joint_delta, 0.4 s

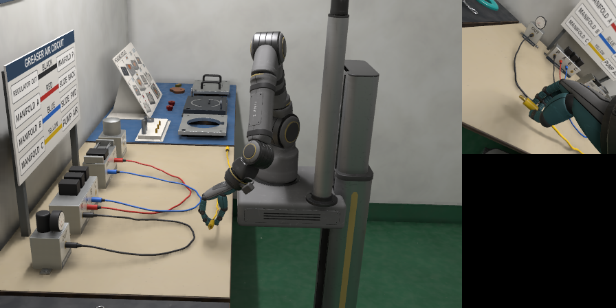R joints -46 12 31 133 -62 50 136, 240 292 875, 2 7 -100, 98 -18 0, 7, tips 13 31 103, 20 52 105, 5 50 104. Torso joints 519. Base. Camera 195 1597 1558, 0 -94 -35, -100 -1 3

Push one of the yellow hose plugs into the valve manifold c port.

R592466438460608533434493t502518492i498490496m500491496 B500500500
